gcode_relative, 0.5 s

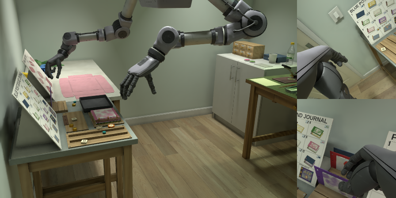R 490 -398 174, 2 48 -88, 99 8 7, 14, tips 15 32 125, 22 61 126, 5 62 126, -11 40 66, -27 37 59. L 217 314 266, 0 0 -100, -100 0 0, 96, tips 15 12 123, 26 -105 124, 5 -106 125, -16 -106 122, -40 -102 103. Base. Camera 519 1261 595, -32 -89 -33, -94 34 0

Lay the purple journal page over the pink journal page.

T1 G91 G1 X17.7 Y-10.0 Z5.5 A1.2 B0.9 C-3.3 S13.8
